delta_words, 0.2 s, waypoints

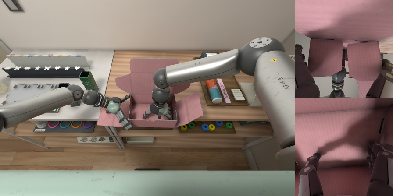R 60 685 333, 1 100 0, 100 -1 -1, 126, tips 0 -73 144, 23 71 147, 0 71 146, -23 71 147. L -77 658 357, 86 52 -3, 5 -2 100, 126, tips 0 99 127, 23 -100 130, 0 -100 130, -23 -100 130. Base. Head 0 56. Camera 1563, 0 83 56, 100 0 0

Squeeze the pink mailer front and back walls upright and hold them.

R right 2 down 11 tipaway 0 close 15t500504502i500499500m500497501r500496502 L left 4 up 4 away 6 tipright 1t500498502i500500500m500502501r500502501 B499500500 E502499
